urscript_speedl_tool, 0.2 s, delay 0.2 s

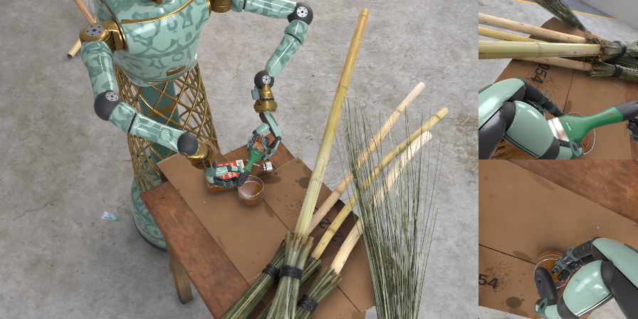R -78 1435 1167, 88 42 19, -44 90 5, 35, tips 13 15 105, 18 63 105, 4 63 105. L -23 1454 1265, -58 51 -63, -81 -43 40, 23, tips 13 -13 105, 12 -59 105, 5 -37 55. Camera 1589, -4 76 65, 100 5 0

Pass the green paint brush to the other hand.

speedl(in_tool([-0.004, -0.004, 0.007, 0.00, 0.00, 0.00]), a=5) # right
rq_move(190) # right
set_thumb([0.000, 0.013, 0.000]) # right
set_index([0.000, -0.015, 0.000]) # right
set_middle([0.000, -0.023, 0.000]) # right
speedl(in_tool([0.000, 0.000, 0.000, 0.00, 0.00, 0.00]), a=5) # left
rq_move(230) # left
set_thumb([0.000, 0.000, 0.000]) # left
set_index([0.000, 0.000, 0.000]) # left
set_middle([0.000, 0.000, 0.000]) # left
